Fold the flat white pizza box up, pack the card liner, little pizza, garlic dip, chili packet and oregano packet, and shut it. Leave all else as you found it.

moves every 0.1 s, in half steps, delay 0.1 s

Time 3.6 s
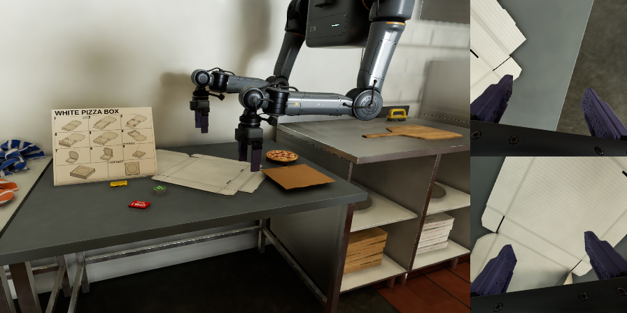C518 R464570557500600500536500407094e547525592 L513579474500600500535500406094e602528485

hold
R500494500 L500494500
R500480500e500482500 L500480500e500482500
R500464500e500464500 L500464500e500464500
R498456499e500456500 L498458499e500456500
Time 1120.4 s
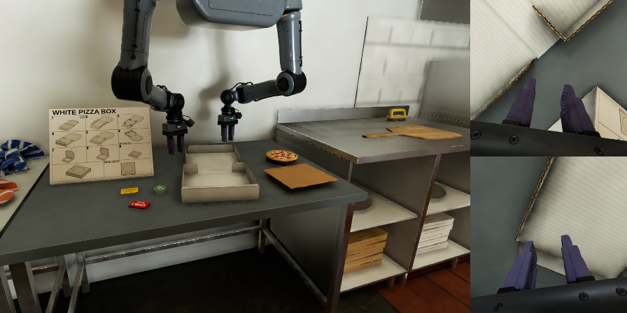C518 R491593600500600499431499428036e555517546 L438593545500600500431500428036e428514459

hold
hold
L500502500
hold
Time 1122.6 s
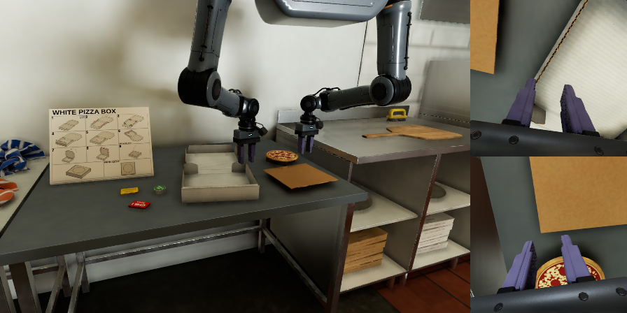C518 R582593556499600500412499452036e627517486 L515593520500600500412500452036e479514442

B470479478
B477484483
B485490489
B493496495
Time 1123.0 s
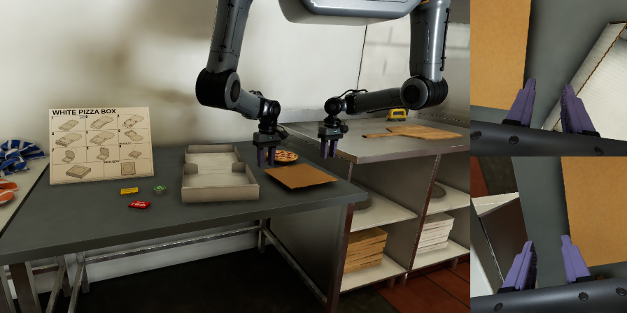C518 R601593543499600500409499458036e641517469 L532593511500600500409500459036e490514436

hold
hold
hold
hold
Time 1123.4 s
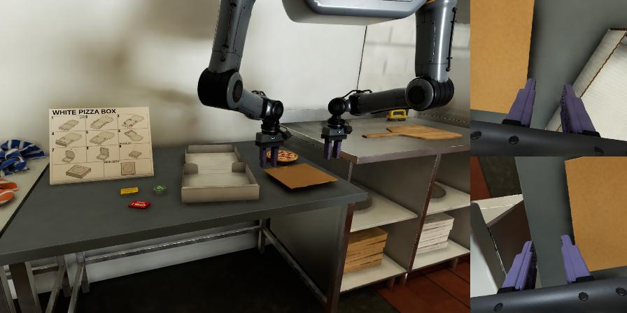C518 R603593541499600500409499459036e642517467 L533593510500600500409500459036e491514435

hold
hold
R492514504500496500500 L496514494500496500500
R486530505500494500500 L495528488500492500500
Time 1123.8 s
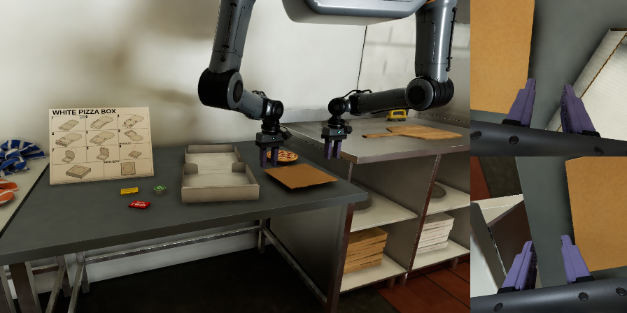C518 R603593541500600500409499459036e642517467 L533593510500600500409500459036e492514435

R488540503 L496542492
R494548500500498500500 L502548500
R500546498 L504544502
R498536498 L504538502
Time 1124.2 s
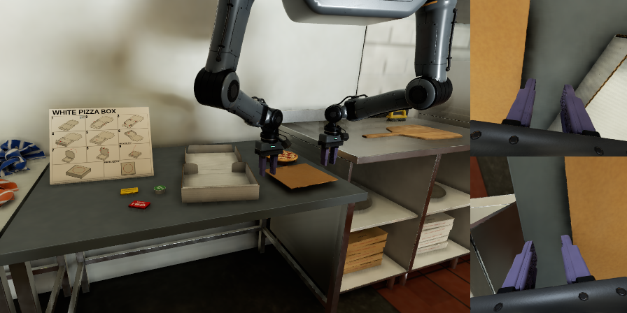C518 R601602542500600500410500456036e645516473 L533602509500600500410500456036e489514438

R492522496 L506524502
R488510495 L512508505
R484502493 L516500507
R486500493 L514500507
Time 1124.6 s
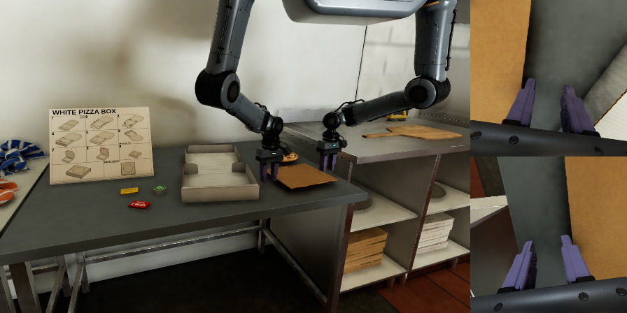C518 R599608541500600500410500456036e646516476 L534607509500600500410500456036e489515441

R492498496 L508500504
R492496496 L508496504
R492486496 L508486504
R492470496 L508468504
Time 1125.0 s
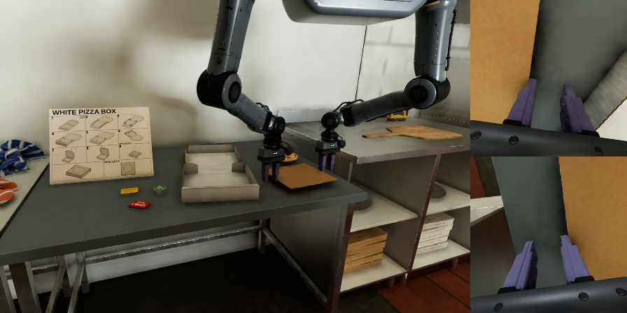C518 R598607540500600500410500456034e646516475 L536607510499600499410499456035e490515442

R492442496 L506440502
R492424496 L506422502
R492448496 L506444504
hold
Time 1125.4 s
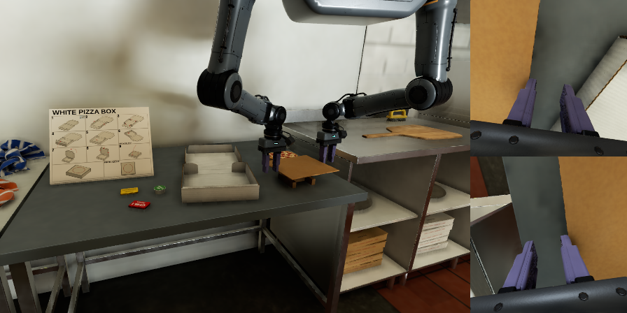C518 R598595540501600500410501456034e643517470 L535596510499600500410499456035e491515437

R494498498
hold
hold
R494500496 B500501500
B500506500
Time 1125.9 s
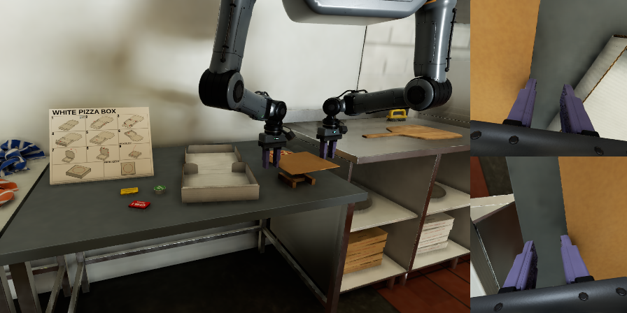C518 R598593540501600500410501456034e642517469 L535594510499600499410499456035e492515436

B500516500
B501528500
B501539500
B500548500
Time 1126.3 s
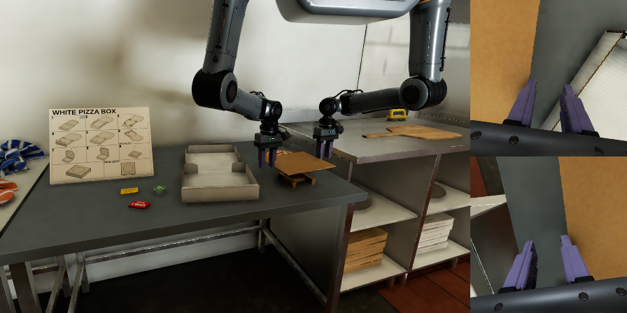C518 R592593540501600500410501456034e635517468 L530594509499600499410499456035e485515435

B500555499
B500560499
B501563500
B501564500
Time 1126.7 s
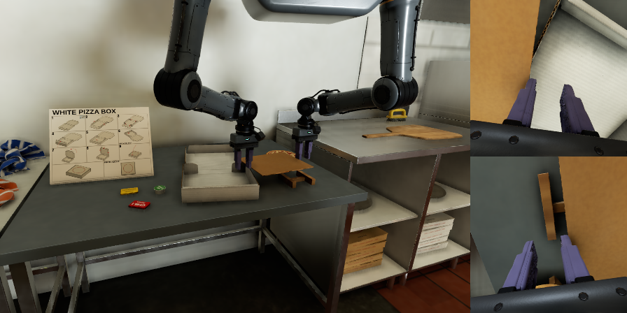C518 R568593536501600500410500457034e612517464 L506594505499600499410499456035e462515432

B500562499
B500558499
B500552500
L510498504502500498500 B500545500
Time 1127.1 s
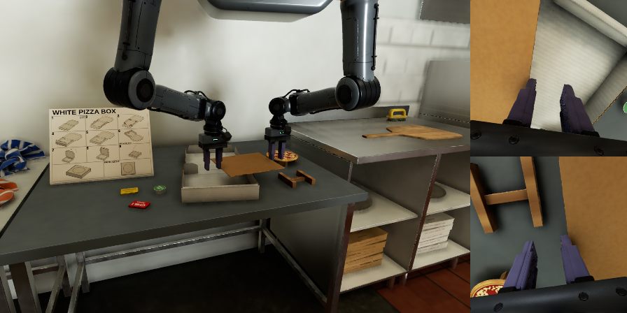C518 R541593532501600500410500457034e584517460 L478594501499600499410499457035e434515428

B500536500
B500525500
L510496504 B500513500
hold
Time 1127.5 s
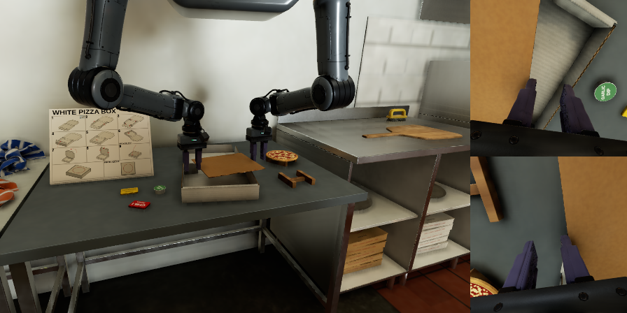C518 R524593529500600500410500457034e568517457 L461594499499600499410499456035e418515426

L512498505
hold
hold
hold
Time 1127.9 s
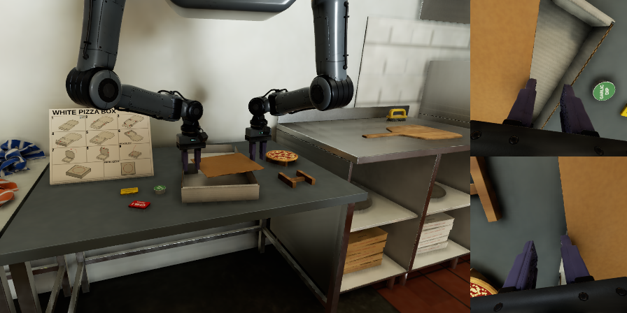C518 R524593530501600500410501457034e567517457 L461594499499600499410499456035e417515425

hold
R487506471500510502500 L490502506502510496500
R480510449500520502500 L474506507502522496500
R477512437498524502500 L468508502502526496500
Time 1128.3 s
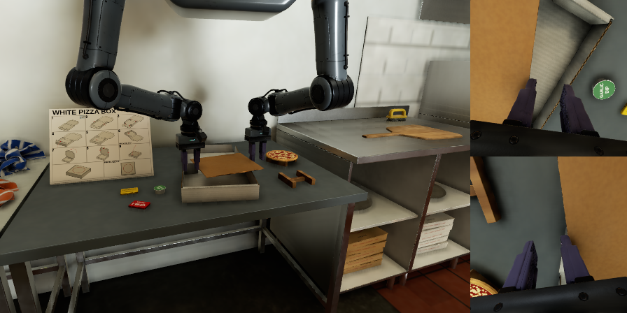C518 R523594528501600501408501460034e568516456 L460594499499600500409499459035e417514425

R477510441500526502500 L472508507502526496500
R479506445500526504500 L477506513502526498500
R482508451500522504500 L485508515500526498500
R487524471500514502500 L493522512
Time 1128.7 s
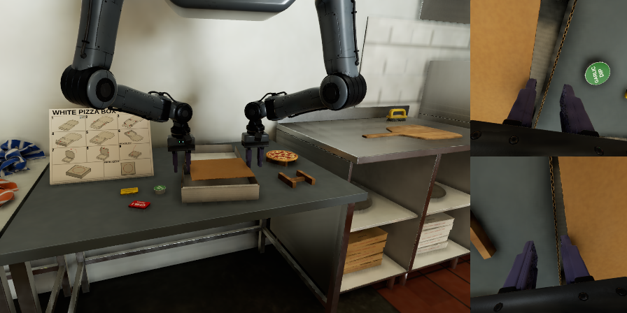C518 R520596515501600501402501479034e573515449 L452596500500600500402500478035e414514425

R490540490 L504538506502504496500
R492552498 L506554502502502498500
R492560498 L506560502
R492548498 L508548502
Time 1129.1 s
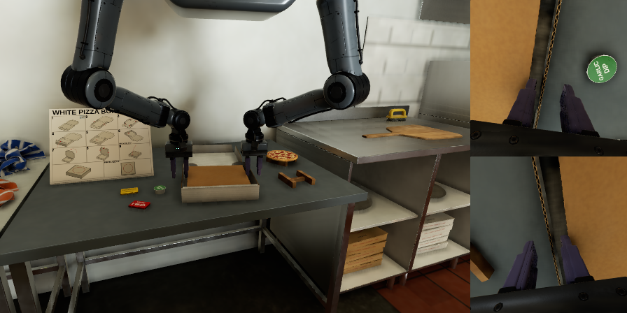C518 R519604512501600501401501485034e575514451 L450604501500600500401500485035e412514430

R492532498 L508530500
R492518498 L508516500
R492508500 L506508500
R498502500 L502502502
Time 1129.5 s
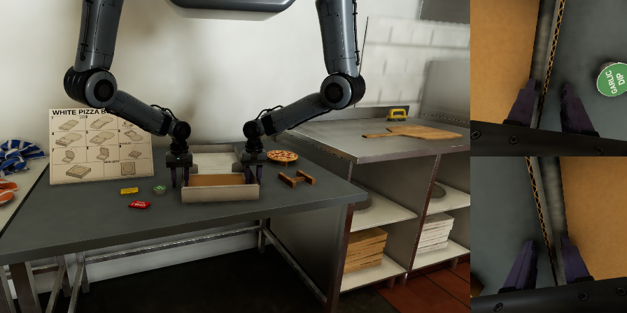C518 R519612512501600501401501485035e574515455 L450612501500600500401500485035e411515434

R502500500 L496500500
R504496500 L496496500
R504486500 L496486498
R502454500 L498454500
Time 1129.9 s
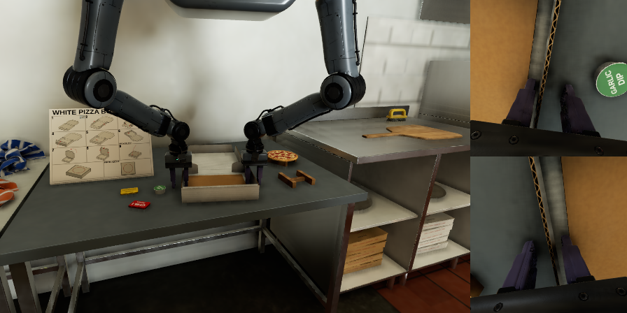C518 R520612512500600501401500485036e575515454 L450612502501600500401501485036e411514433

R500426500 L500426500
R500432498 L500432500
R500456500498498500524 L500456500500502500524
R498478508502484504500 L504478508502516498500e496500502
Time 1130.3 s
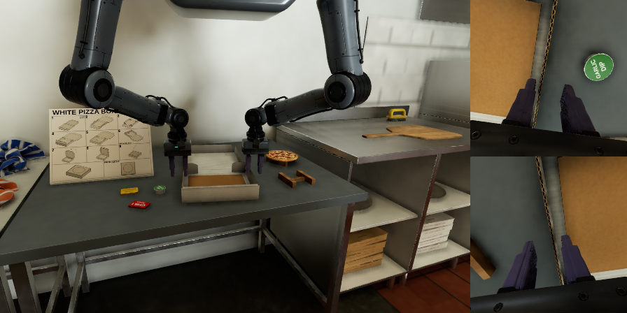C518 R520600512499600501401500485036e575514448 L449599501501600500401501485036e413514427

R491490512506470506500 L505492514506530494500
R491496516506464506500 L507496518508534494500
R491498514506464508500e511500521 L509496516508536494500
R491498514506464508500e513498521 L509496516508538494500
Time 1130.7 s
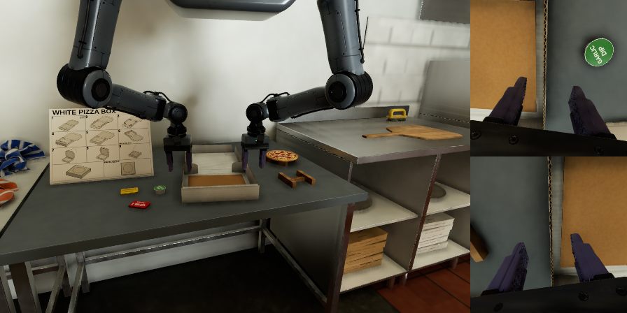C518 R518596514495600503406497466060e576514449 L450596504504600504400504504060e410514428

R491496514506464508500e511498521 L509496516508536494500
R489496514506464508500 L507496516506536494500
R491496514506464508500 L509498516506536492500
R491496514506464508500 L511498517508536492500
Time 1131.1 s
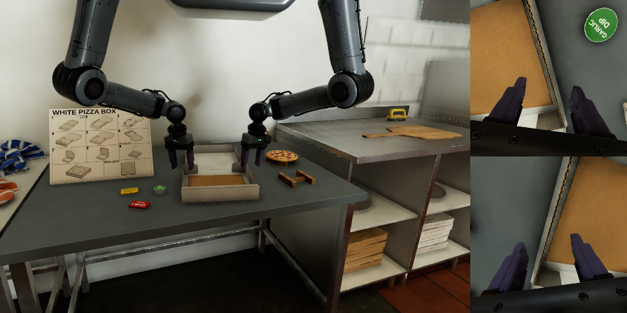C518 R517596517489599505417494444060e579514453 L452596507509599508404507529060e405513433

R491496512506464508500 L507496516508536494500
R489496514506464508500 L507496514508536494500
R491496514506466508500 L509496516508536494500
R491496514506466508500 L509496514506536494500
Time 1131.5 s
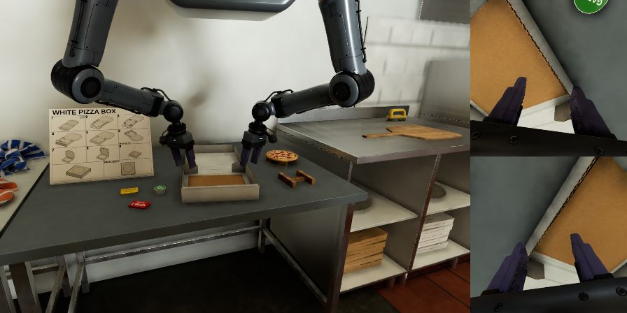C518 R514595520480598505440492421060e582513459 L455595511518598510419509558060e401512438

R489496512506464508500 L509496514506536492500
R491496512506464508500 L509496516508536492500
R491498512506464508500 L509496514508536494500
R491496512506464508500 L509496514508536494500
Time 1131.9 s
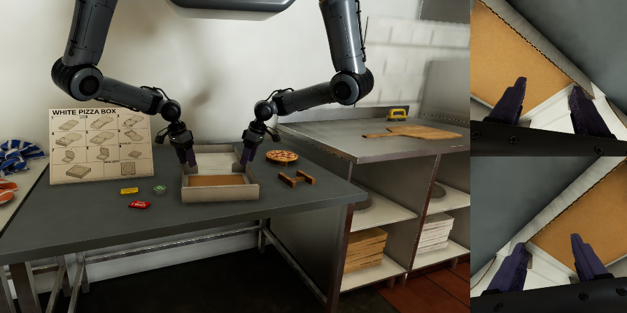C518 R512594523473596503464493407060e584512465 L457594515525596510439508579060e398510444

R491496512506464508500 L509494514508534494500
R491496512506464508500 L507496512508534494500
R491496512506464508500 L509496514508536492500
R491496512506464508500 L509496514506536492500
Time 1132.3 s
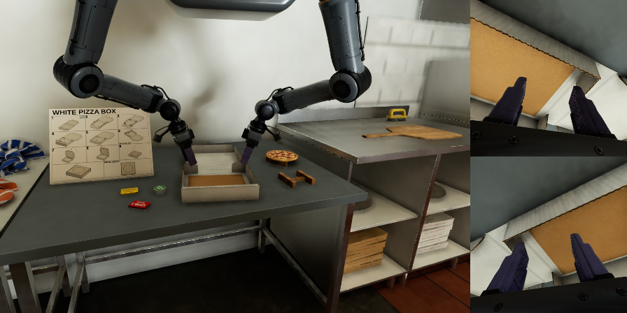C518 R510593525467594499492496400060e585511472 L459593518532594508463504593060e396509450

R491496512506466506500 L507496512506534494500
R496496506502480504500 L506496508504522496500
hold
R502500498500500500500 L500500498500500500500
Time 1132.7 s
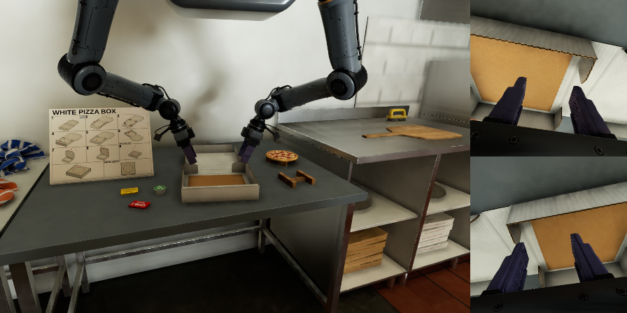C518 R509592528463593494515500401060e585510478 L460592520537593504486501599060e395508456

hold
hold
B504500494
B512500484
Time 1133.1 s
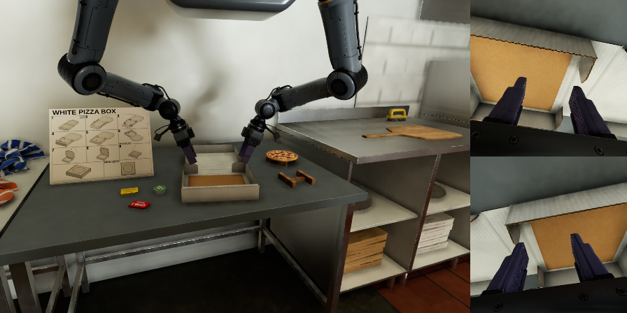C518 R509592527463593494515500401060e585510478 L460592520537593504486501599060e395508456

R500500504 B520501473
B528502462
B535502452
B541501443
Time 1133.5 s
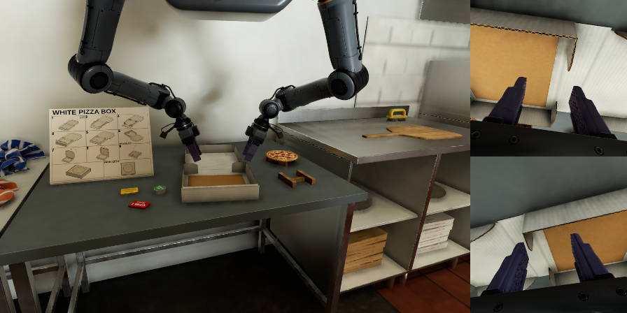C518 R514592534462593497507500400060e586510479 L465592530538593502494501600060e395508471

B545501436
B549501431
R500500500 B552501428
B554501425
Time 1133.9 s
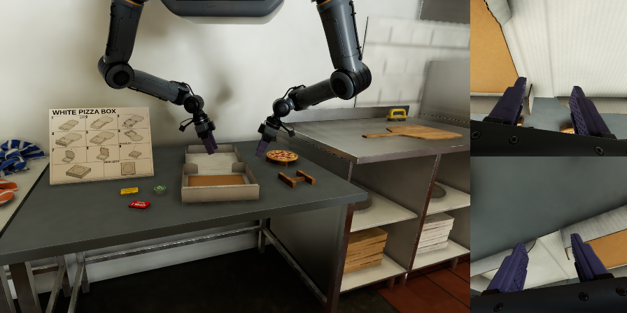C518 R529592548463593504488500401060e589510480 L480592554537593494513501599060e400508510

B555501424
B554500425
B552500428
B548501433
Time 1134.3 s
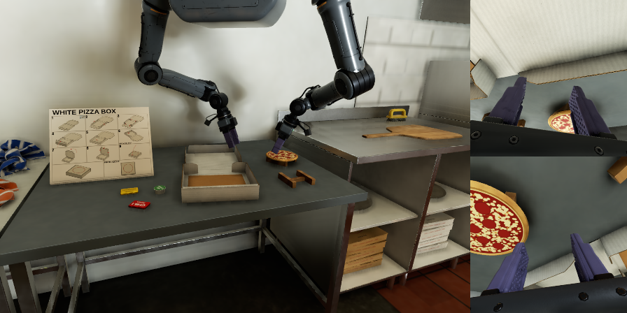C518 R547592560464593512468500405060e593510482 L500592576535593487533501594060e416508554

B544501439
B539501446
B532502455
B525502465
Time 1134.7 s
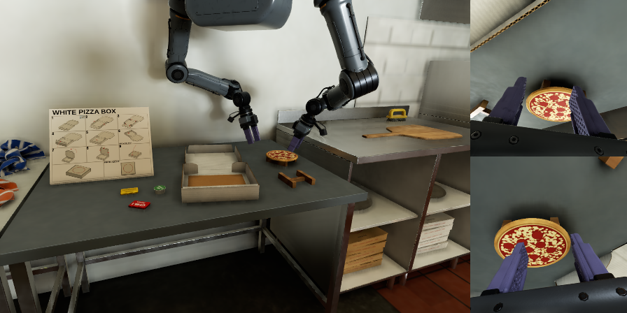C518 R569592569468593520448500415060e596510482 L528592595531593479553501585060e436508587

B517501476
B509500486
hold
hold
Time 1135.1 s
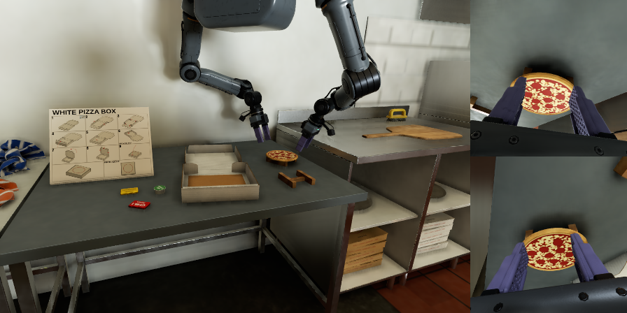C518 R578592570470593522441500419060e597510482 L539592600530593477560501580060e447508600

hold
hold
hold
hold
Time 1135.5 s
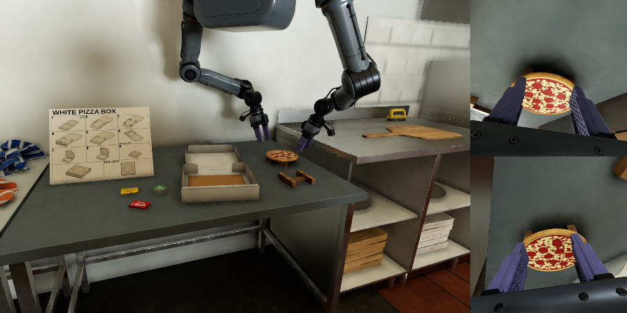C518 R578592570470593522441500419060e597510481 L538592599529593477560501580060e447508599

R500546503 L503546500
R500588508 L507590502501500499500
R497582506 L506584500
R496558504 L504558502
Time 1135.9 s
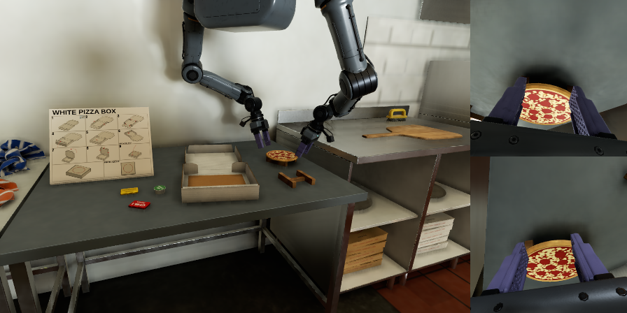C518 R578602571469593522441500419060e595511485 L539602599530593477560501580060e450509598

R493536507 L507536496
R488520508 L512520489
R484510509 L513510488
R485502511 L515502489
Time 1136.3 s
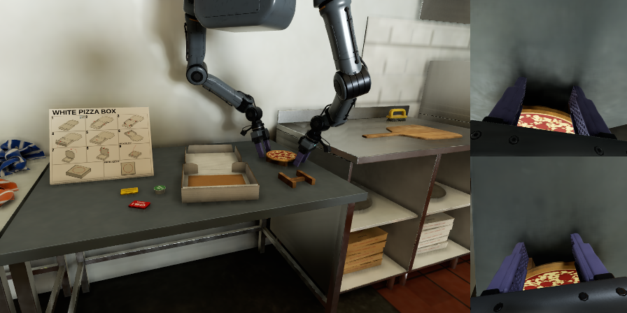C518 R576611572469593522441500419060e593512489 L541611598530593477560500580060e455511597

L509498495
R497496503 L504496499
R499490501 L501490499
R499480501 L501480499
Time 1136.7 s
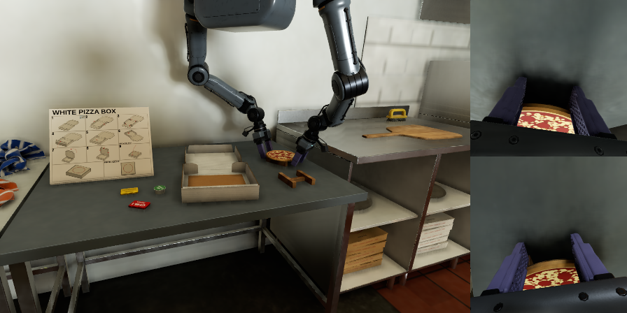C518 R574611574470593522441500419060e592512490 L543611597530593477560500580060e457511596

R499464501 L503464500
R499446501 L503446500
R499426501 L501424499
R499416501500500500500 L501416499
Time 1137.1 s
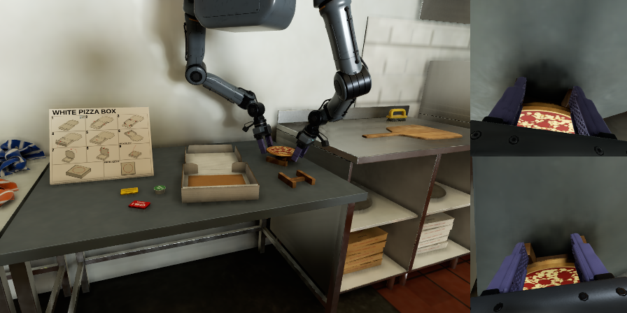C518 R574605574470593522441500420060e593512487 L543605597530593478560500580060e453510597

R499444501 L503444500
R500480500 L503480500
hold
hold
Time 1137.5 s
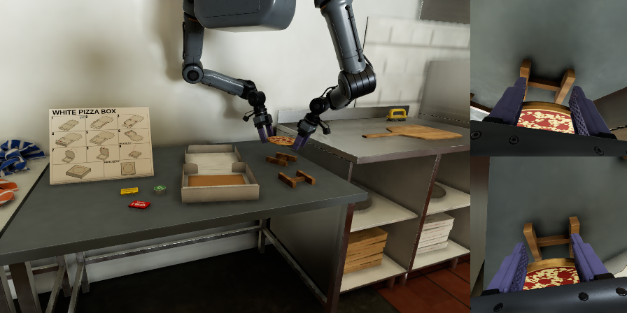C518 R574592574470593522440500420060e595511484 L543592597530593478560500580060e450509598

R499500501
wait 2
B499500502
B498499504
B497498506
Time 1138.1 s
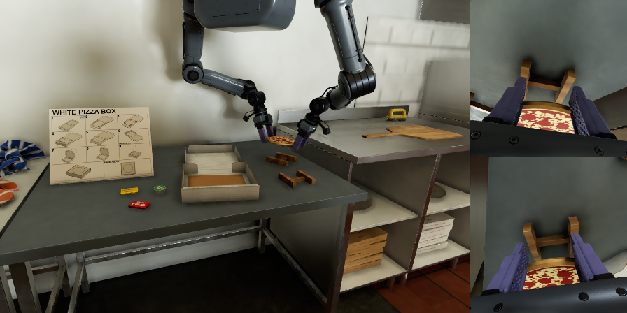C518 R574592574470593522441500419060e595511485 L543592597530593478560500580060e450509598

B496498508
B495498511
B494497513
B493497514
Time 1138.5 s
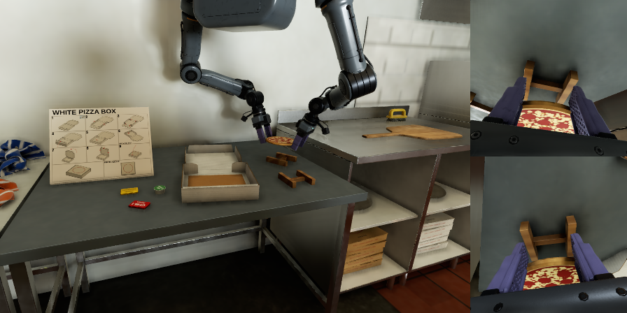C518 R572592574469593521443500418060e596511485 L540592596531593478558500582060e447509595

B492496515
B492496516
B492496516
B492497516
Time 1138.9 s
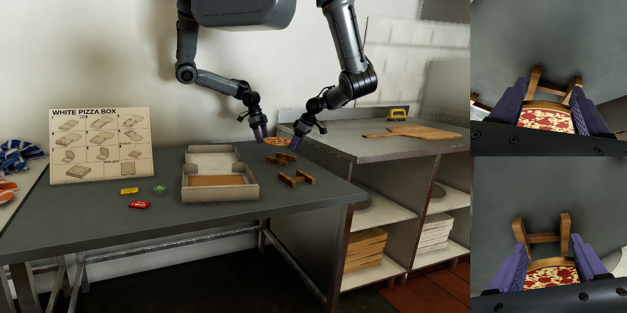C518 R569592573468593520447500415060e597511485 L536592594532593480554500584060e443509588

B492497516
B493497515
B494497513
B494497512
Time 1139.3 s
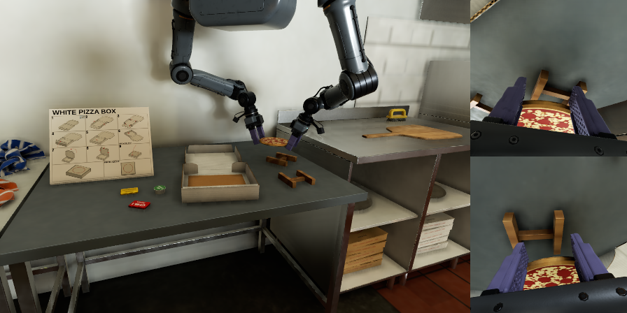C518 R565592572468593518451500413060e597511486 L531592591533593481550500587060e439509581

B495497510
B496498508
B498499505
B499500503
